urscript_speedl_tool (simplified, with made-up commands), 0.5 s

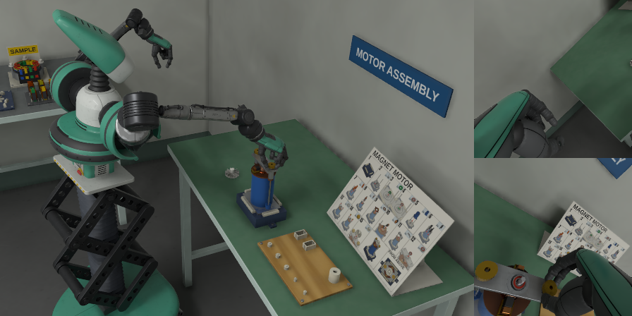R 146 923 1401, 3 100 1, 99 -3 16, 17, tips 17 31 124, 24 63 125, 6 63 125, -10 43 56, -22 41 51. L -277 823 1971, -1 100 0, -97 -1 -26, 8, tips 15 -31 124, 15 -63 126, 7 -44 74, -10 -40 66, -22 -39 59. Base. Camera 1161, 2 54 84, 100 -3 0

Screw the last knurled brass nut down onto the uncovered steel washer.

right: speedl(in_tool([-0.005, 0.001, 0.000, 0.00, -0.07, 1.80]), a=5)
right: rq_move(248)
right: set_thumb([0.000, 0.000, 0.000])
right: set_index([0.000, 0.000, 0.000])
right: set_middle([0.000, 0.000, 0.000])
right: set_ring([0.000, 0.000, 0.000])
right: set_little([0.000, 0.000, 0.000])
left: speedl(in_tool([0.000, 0.000, 0.000, 0.00, 0.00, 0.00]), a=5)
left: rq_move(236)
left: set_thumb([0.000, 0.000, 0.000])
left: set_index([0.000, 0.000, 0.000])
left: set_middle([0.000, 0.000, 0.000])
left: set_ring([0.000, 0.000, 0.000])
left: set_little([0.000, 0.000, 0.000])
set_base([0.000, 0.000, 0.000])
